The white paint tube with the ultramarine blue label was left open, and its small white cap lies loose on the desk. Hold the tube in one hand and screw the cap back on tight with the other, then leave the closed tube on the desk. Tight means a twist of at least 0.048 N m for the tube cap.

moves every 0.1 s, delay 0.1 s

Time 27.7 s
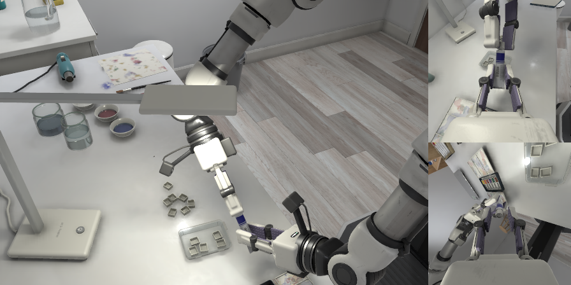C541 R509648374540568439504566575034e541560435 L516657364431542559570518569020e587563341

hold
hold
R499492505487488505500
R497487510474477511500 L502498501
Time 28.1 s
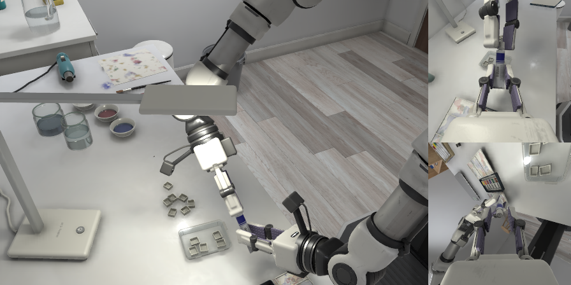C541 R509648374540567438505566575034e541559435 L516657364431542559570518569020e587563341

R499487515468472515500 L506497504502500501500
R505491516468473517500 L512495508505500503500
R512493514470474519500 L517494510509501505500
R517494512472476520500 L518493511512502506500
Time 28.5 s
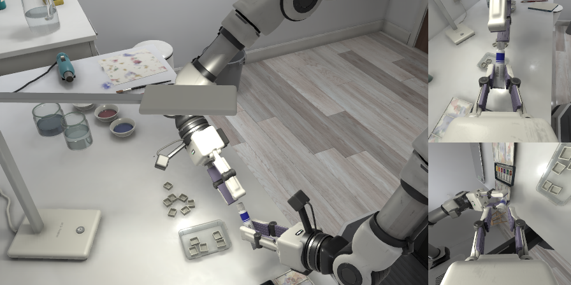C541 R509644379552550431468586539034e539568441 L519656366430538561570517570020e587562341

R518493510473479521500 L518493511514502506500
R518493510473480521500 L518493511515502507500
R517493510473482522500 L518494511515502507500
R517494510473483522500 L517494511514503507500
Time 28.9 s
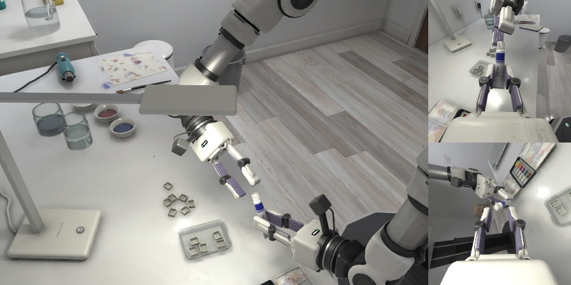C541 R515642383559541431438579495034e538567443 L525654370429521567570510571020e588566340

R516494511472485522500 L518494511514503507500
R516495511472486521500 L517493510514503507500
R515496512470487521500 L517494510513503506500
R515497511468488521500 L516494510511503505500
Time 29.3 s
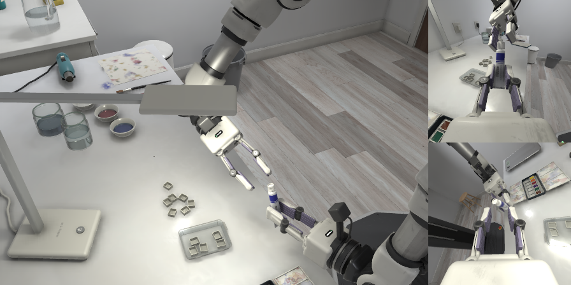C541 R521640387561533428424548457034e537563445 L531652374431502572572504569020e589573340

R517499508466490521500 L515495509509502504500
R518500503467492518500 L513495508507502503500
R513500500478495511500 L509497505
R507500499490498505500 L504498502
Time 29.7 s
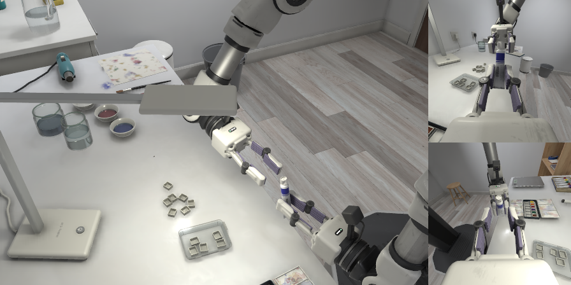C541 R527640389564517425423504436034e537567447 L537650377433491573574499567020e590577340

R502499500
hold
hold
hold
R507501494501501499500
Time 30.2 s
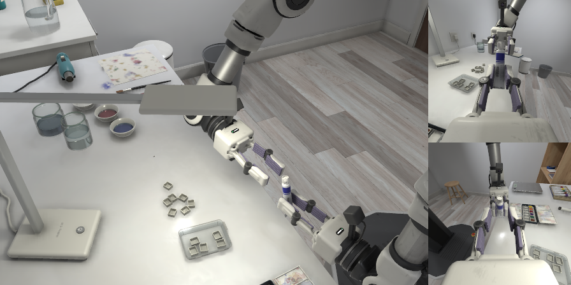C541 R527640389564515425424499435034e537568446 L537650378433491574574499567020e590578341

R512502488502502499500
R514503485502502499500
R512502487501501499500
R511502490
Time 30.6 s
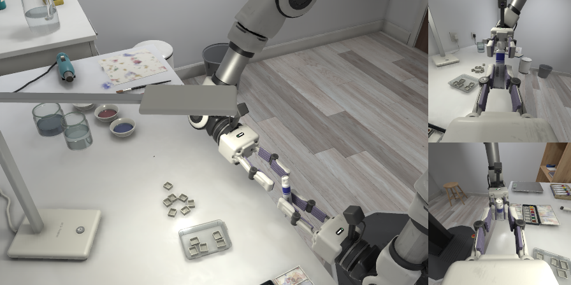C541 R530641386563516424423501437034e538567444 L537650378433491574574499567020e590578341

R508501493
R505500496
R503499498
hold
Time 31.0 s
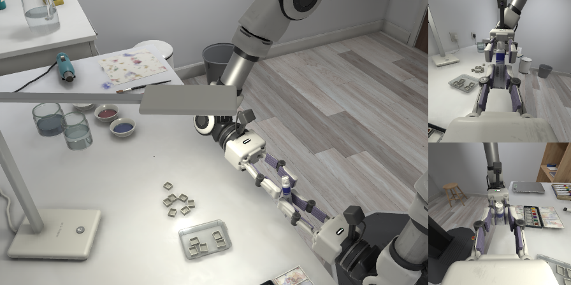C541 R533642382563516424423502437034e539567441 L537650378433491574574499567020e590578341

R502499500500500500477
hold
hold
hold
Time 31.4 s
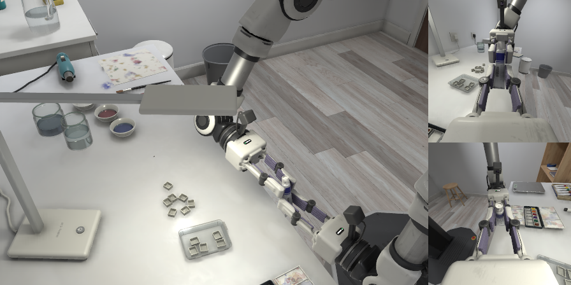C541 R533642382563516424423502437017e539567441 L537650378433491574574499567020e590578341

hold
R501499501500500500493
R501499501500500500504
hold
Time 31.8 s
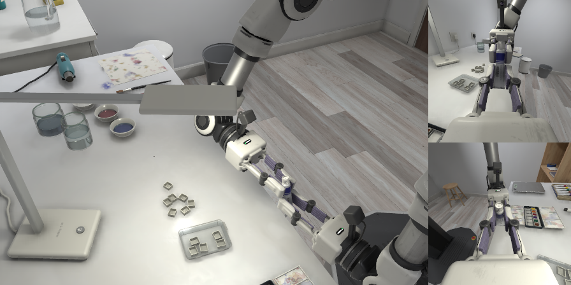C541 R533642382563516424423502437016e539567441 L537650378433491574574499567020e590578341

hold
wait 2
L502499500500500501520
hold
hold
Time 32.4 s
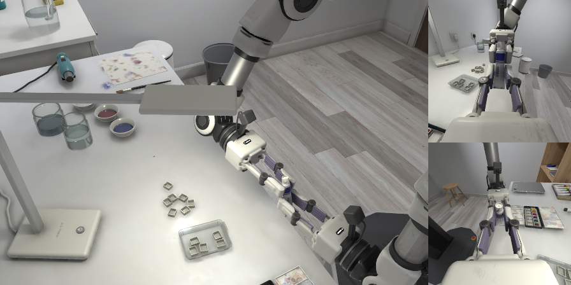C541 R533642382563516424423502437017e539568441 L537650378433490574574500567027e590578341

L501499500
R497498504 L505500495
R490496513501500501500 L513501487
R481498521503501506500 L521502478500500500540
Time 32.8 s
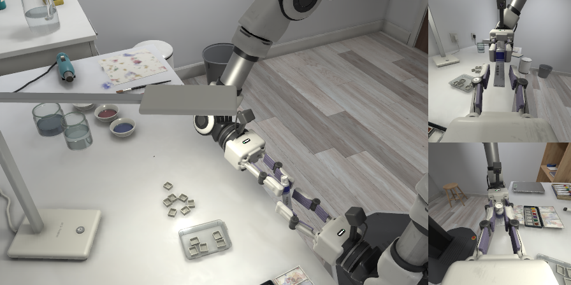C541 R532642383563516424423502437017e539568442 L538650377433490574574500567040e590578340

R471503525507501512500 L526502473500500500540
R466508525511501518500 L527502472500500500540
R464512523514501522500 L525503474500500500540
R465514520515500525500 L523502477500501500517
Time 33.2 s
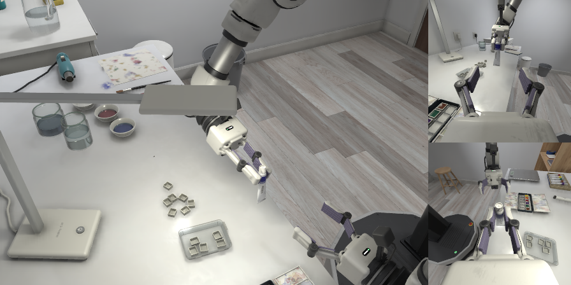C541 R520644393558533425422495438017e536564448 L547651366433491573574500568088e593578331

R467513518516499525500 L519502481
R469512517517499525500 L514501486
R470512517517498525500 L508500493
R471512516517497524500
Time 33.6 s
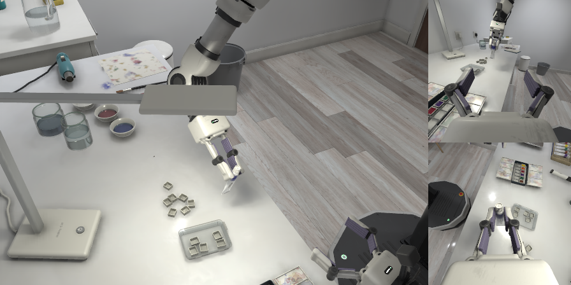C541 R507650400542564436426484435017e535556451 L554652359433491574574500567096e597579324

R471512516518497524500
R472511516519497523500
R472511516519496523500
R472510516520495522500
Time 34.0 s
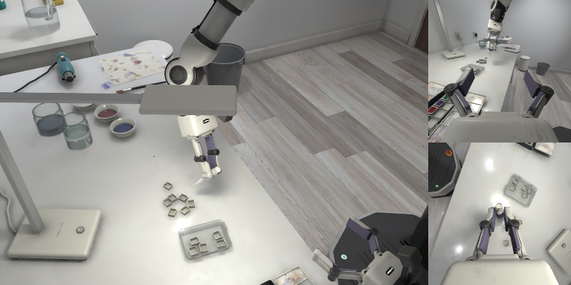C541 R497654406525584452433479428017e535550449 L554652359433491574574500567096e597579323

R471510516520495522500
R470510517521495521500
R470511517521495521500
R468512518521495520500
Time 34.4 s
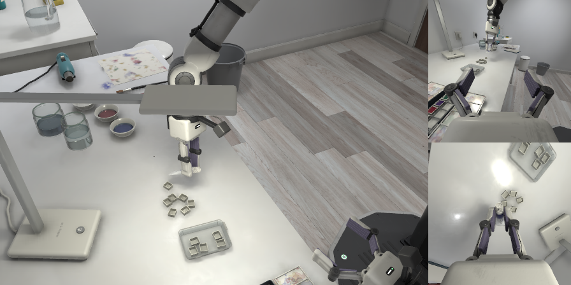C541 R484659413499598481446483418017e537549445 L554652359433491574574500567096e597579323

R467514519521495519500
R467517518521495518500
R472520516519496516500
R479522512514497512500
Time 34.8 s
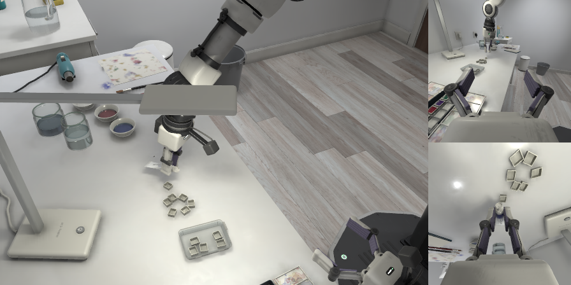C541 R472664420479598503453493412017e538558441 L554652359433491574574500567096e597579323

R487522508509498508500
R494520505505499505500
R498515503
R500509501501500501515
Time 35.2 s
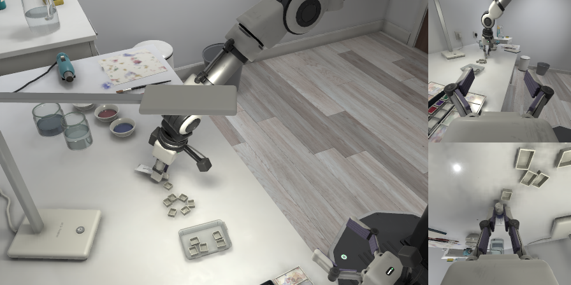C541 R465674423468593517456501410017e541574441 L554652359433491574574500567096e597579323

hold
R503500501
hold
R503498501
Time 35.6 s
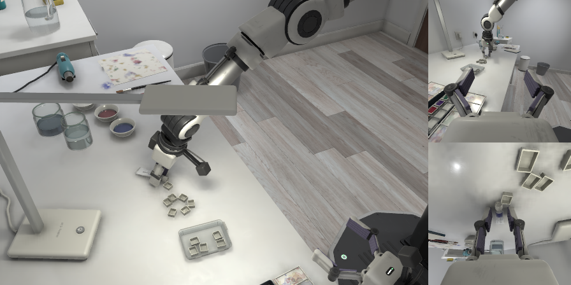C541 R465676423468593517456501410032e542580441 L554652359433491574574500567096e597579323

hold
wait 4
R504498502
R504497502
hold
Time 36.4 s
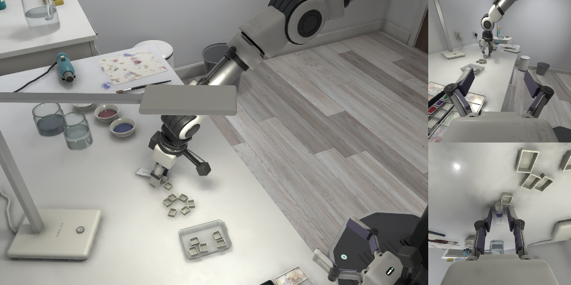C541 R465676423468593517456501410032e542580441 L554652359433491574574500567096e597579323

hold
hold
R504487500
R507476499500500500540
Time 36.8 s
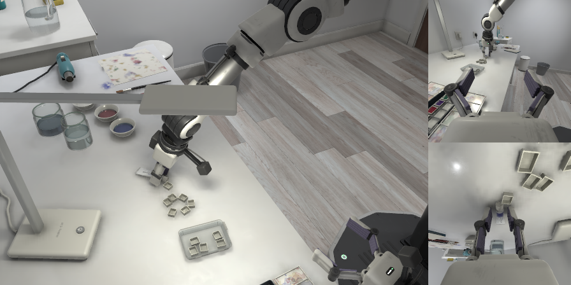C541 R465676423468593517456501410032e542579441 L554652359433491574574500567096e597579323

R509462497500500500540
R511458497500500500540
R510456496500500500540
R510459497500500500525
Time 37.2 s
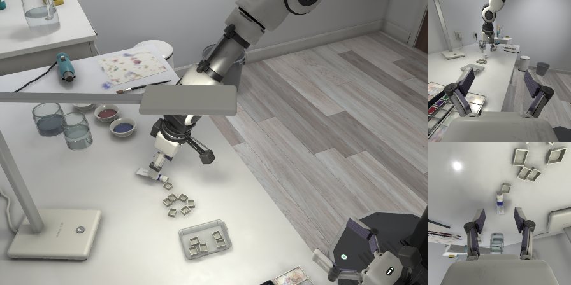C541 R468664422467593517457501410071e539561439 L554652359433491574574500567096e597579323

R509464497
R507471498500501499500
R505482499
hold
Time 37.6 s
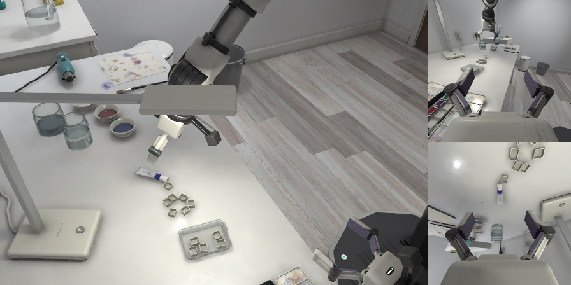C541 R470650421467593516457501410096e540545437 L554652359433491574574500567096e597579323

hold
hold
hold
hold
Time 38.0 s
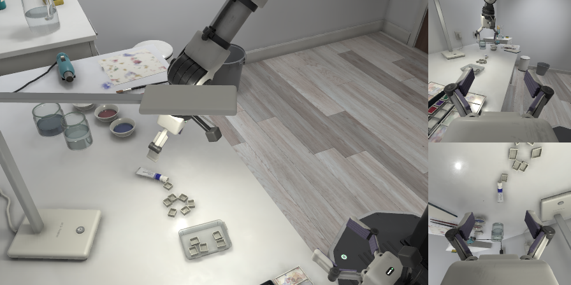C541 R471649421468593517456501410096e541543437 L554652359433491574574500567096e597579323

R500499500
hold
hold
hold
hold
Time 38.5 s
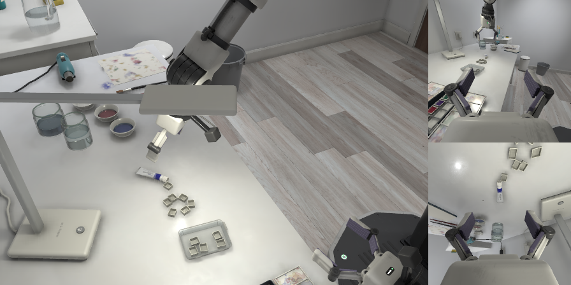C541 R470649421468593517456501410096e541544437 L554652359433491574574500567096e597579323

hold
hold
hold
hold
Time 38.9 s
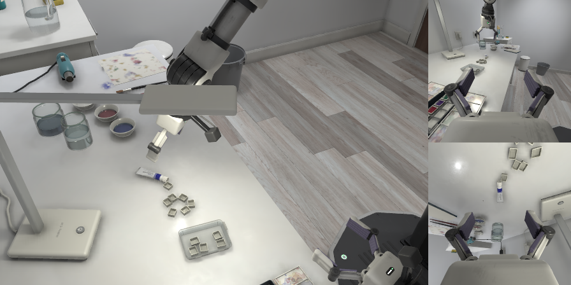C541 R470649421468593517456501410096e541544437 L554652359433491574574500567096e597579323

hold
hold
hold
hold
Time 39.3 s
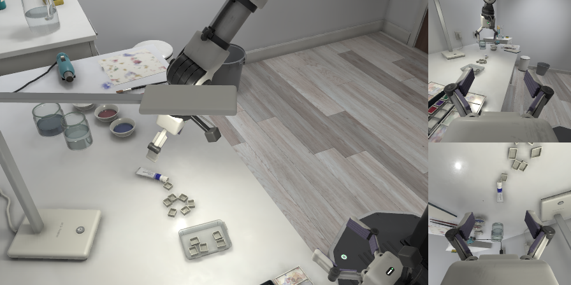C541 R470649421468593517456501410096e541544437 L554652359433491574574500567096e597579323

done
